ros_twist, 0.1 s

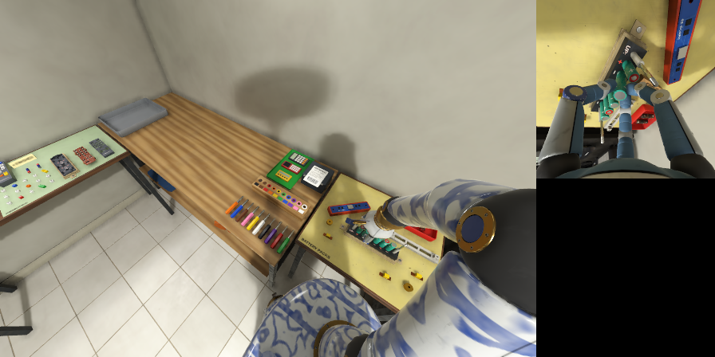R 444 56 872, 29 -3 -96, 96 -1 29, 11, tips 0 -23 147, 8 4 147, -8 4 147. Base. Camera 2 197 1505, 51 38 -77, 59 -81 0

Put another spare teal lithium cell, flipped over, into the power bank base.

twist: {linear: {x: -0.008, y: -0.002, z: -0.001}, angular: {x: 0.00, y: 0.00, z: 0.00}}
gripper: {position: 0.000}
thumb: {thumb_x: 0.000, thumb_y: 0.000, thumb_z: 0.000}
index: {index_x: 0.000, index_y: 0.000, index_z: 0.000}
middle: {middle_x: 0.000, middle_y: 0.000, middle_z: 0.000}
cmd_vel: {linear: {x: 0.000, y: 0.000}, angular: {z: 0.00}}
